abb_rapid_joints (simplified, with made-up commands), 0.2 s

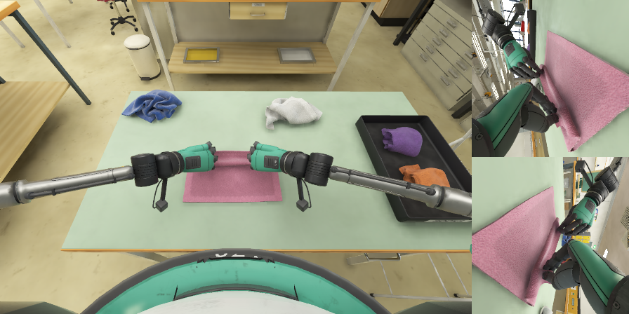R joints 41 55 -80 113 14 -18 -17, 436 -74 839, 71 5 -70, -3 100 3, 0, tips 16 35 125, 22 49 125, 5 50 126, -13 46 122, -28 49 109. L joints 47 59 -87 113 7 -15 -7, 435 93 838, 71 -4 -70, 3 100 -3, 0, tips 16 -34 125, 21 -50 125, 8 -48 125, -13 -47 121, -28 -49 109. Torso joints 328. Base. Head 0 54. Camera 93 0 1371, 54 0 -84, 0 -100 0
T_ROB_R: MoveAbsJ [40.7,55.3,-79.6,112.8,14.3,-18.1,-17.4], v10, fine, tool0;
T_ROB_R: g_MoveTo 0.0;
T_ROB_R: Set_thumb [15.6,34.8,124.8];
T_ROB_R: Set_index [21.5,49.2,125.3];
T_ROB_R: Set_middle [5.5,50.2,126.1];
T_ROB_R: Set_ring [-12.7,46.5,122.0];
T_ROB_R: Set_little [-28.0,49.3,109.5];
T_ROB_L: MoveAbsJ [47.2,58.7,-87.2,113.1,7.3,-15.2,-7.2], v10, fine, tool0;
T_ROB_L: g_MoveTo 0.0;
T_ROB_L: Set_thumb [16.0,-34.4,124.9];
T_ROB_L: Set_index [21.3,-49.8,125.5];
T_ROB_L: Set_middle [7.8,-48.5,125.1];
T_ROB_L: Set_ring [-12.8,-47.4,121.4];
T_ROB_L: Set_little [-27.7,-48.9,108.8];
Set_torso [328.3];
Set_base [0.0,0.0,0.0];
Set_head [0.0,54.4];

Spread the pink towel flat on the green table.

T_ROB_R: MoveAbsJ [44.6,55.6,-82.0,113.1,18.6,-18.7,-18.4], v80, fine, tool0;
T_ROB_R: Set_thumb [20.9,76.3,102.1];
T_ROB_R: Set_index [18.0,26.5,113.4];
T_ROB_R: Set_middle [4.9,36.7,118.4];
T_ROB_R: Set_ring [-12.7,47.3,122.0];
T_ROB_R: Set_little [-27.9,49.7,109.4];
T_ROB_L: MoveAbsJ [51.9,58.9,-90.4,113.4,11.9,-15.5,-8.4], v100, fine, tool0;
T_ROB_L: Set_thumb [20.4,-76.4,102.2];
T_ROB_L: Set_index [18.3,-25.7,112.5];
T_ROB_L: Set_middle [5.6,-37.6,118.5];
T_ROB_L: Set_ring [-12.8,-47.8,121.7];
T_ROB_L: Set_little [-27.6,-48.8,108.7];
